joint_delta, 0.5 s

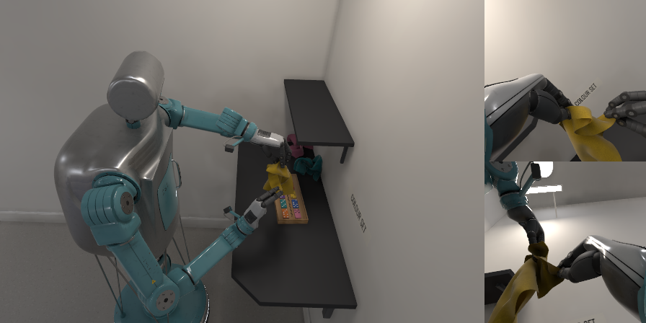R joints 22 16 -48 97 49 50 -4, 500 -26 292, 75 61 26, 9 -48 87, 0, tips 13 43 124, 22 48 125, 3 48 125. L joints 73 18 -53 125 18 -101 55, 514 31 362, 46 -10 -88, -86 19 -47, 0, tips 10 -39 124, 21 -47 125, 4 -52 126. Torso joints 309. Base. Camera 384 -734 961, 0 79 -61, 100 2 3

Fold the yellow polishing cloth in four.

R471595589667617247367501t508541475i495472483m503487492 L501500501500501499500500t511457476i496525484m501516491 B500500500
